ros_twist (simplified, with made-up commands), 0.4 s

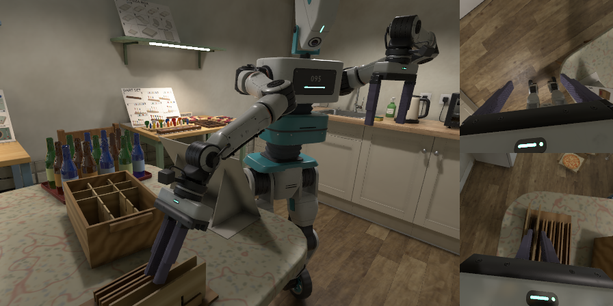R 517 -667 850, 20 -45 -87, -92 -40 0, 22. L 439 37 1129, 0 0 -100, 0 -100 0, 128. Base. Camera 994 -726 1250, -87 39 -28, 40 92 4

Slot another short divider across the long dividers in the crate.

right_twist: {linear: {x: 0.000, y: 0.000, z: -0.076}, angular: {x: -0.02, y: 0.00, z: -0.01}}
right_gripper: {position: 0.000}
left_twist: {linear: {x: 0.000, y: 0.000, z: 0.000}, angular: {x: 0.00, y: 0.00, z: 0.00}}
left_gripper: {position: 0.128}
cmd_vel: {linear: {x: 0.000, y: 0.000}, angular: {z: 0.000}}
